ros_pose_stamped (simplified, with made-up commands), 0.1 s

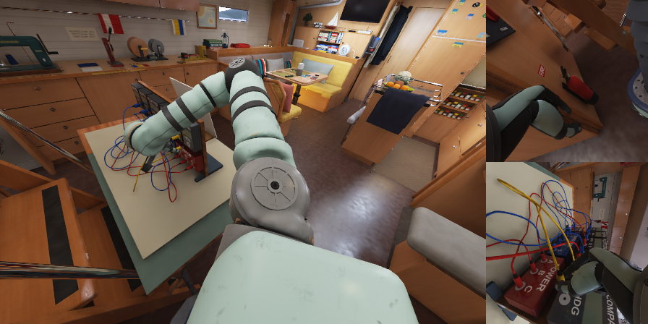R 425 -481 1022, -29 -59 -76, 90 -44 0, 2, tips 13 29 105, 13 50 107, 5 37 55. L 131 338 538, 0 0 -100, -99 17 0, 13, tips 13 -22 105, 13 -57 105, 5 -37 62. Base. Head -72 40. Camera 62 -81 1415, 17 -73 -66, -95 -30 8
right_pose: {position: {x: 0.4255, y: -0.4810, z: 1.0224}, orientation: {x: 0.797, y: 0.494, z: -0.296, w: 0.184}}
right_gripper: {position: 0.0016}
right_thumb: {thumb_x: 0.0130, thumb_y: 0.0290, thumb_z: 0.1051}
right_index: {index_x: 0.0130, index_y: 0.0495, index_z: 0.1066}
right_middle: {middle_x: 0.0053, middle_y: 0.0370, middle_z: 0.0548}
left_pose: {position: {x: 0.1306, y: 0.3384, z: 0.5378}, orientation: {x: 0.643, y: -0.766, z: 0.001, w: 0.001}}
left_gripper: {position: 0.0128}
left_thumb: {thumb_x: 0.0130, thumb_y: -0.0215, thumb_z: 0.1049}
left_index: {index_x: 0.0127, index_y: -0.0571, index_z: 0.1054}
left_middle: {middle_x: 0.0048, middle_y: -0.0367, middle_z: 0.0623}
base: {forward: 0.0000, left: 0.0000, turn_left: 0.000}
head: {pan: -1.264, tilt: 0.703}

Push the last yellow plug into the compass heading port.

right_pose: {position: {x: 0.4253, y: -0.4818, z: 1.0227}, orientation: {x: 0.797, y: 0.494, z: -0.296, w: 0.184}}
right_gripper: {position: 0.0000}
right_thumb: {thumb_x: 0.0146, thumb_y: 0.0398, thumb_z: 0.1021}
right_index: {index_x: 0.0143, index_y: 0.0397, index_z: 0.1037}
right_middle: {middle_x: 0.0053, middle_y: 0.0374, middle_z: 0.0545}
left_pose: {position: {x: 0.1306, y: 0.3384, z: 0.5377}, orientation: {x: 0.643, y: -0.766, z: 0.001, w: 0.000}}
left_thumb: {thumb_x: 0.0126, thumb_y: -0.0213, thumb_z: 0.1049}
left_index: {index_x: 0.0126, index_y: -0.0568, index_z: 0.1054}
left_middle: {middle_x: 0.0047, middle_y: -0.0368, middle_z: 0.0625}
